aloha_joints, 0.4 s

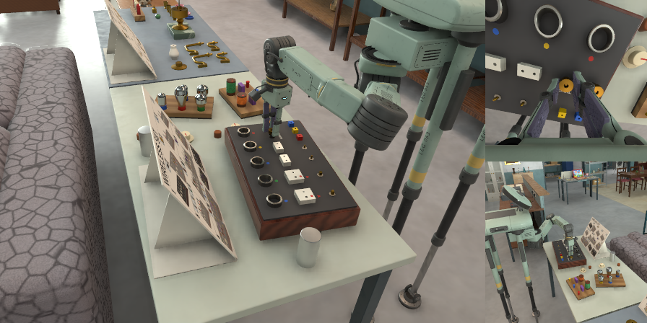R joints -57 102 71 139 68 93 -93, 512 -80 103, 0 0 -100, 14 -99 0, 23. Torso joints 615. Base. Camera 966 831 727, -29 -75 -60, -94 34 3
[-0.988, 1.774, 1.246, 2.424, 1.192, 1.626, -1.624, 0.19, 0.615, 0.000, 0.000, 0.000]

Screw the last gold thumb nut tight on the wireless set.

[-0.961, 1.689, 1.216, 2.426, 1.221, 1.708, -0.672, 0.11, 0.615, 0.000, 0.000, 0.000]
